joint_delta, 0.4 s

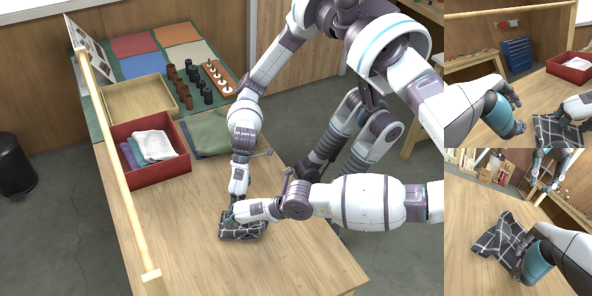R joints 48 18 -60 110 24 -70 14, 536 166 27, 2 1 -100, 61 79 3, 28, tips 22 34 153, 30 82 154, 6 82 154. L joints 65 84 -65 120 71 -28 35, 594 337 184, 2 -35 -94, -98 20 -9, 33, tips 21 -31 153, 30 -85 155, 6 -85 154. Torso joints 495. Base. Camera 868 1005 1221, -22 -67 -71, -94 35 -4

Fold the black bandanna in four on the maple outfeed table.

R497500499495498506498501t500500500i500500500m500500500 L500500500500500500500499t500500500i500500500m500500500 B500500500
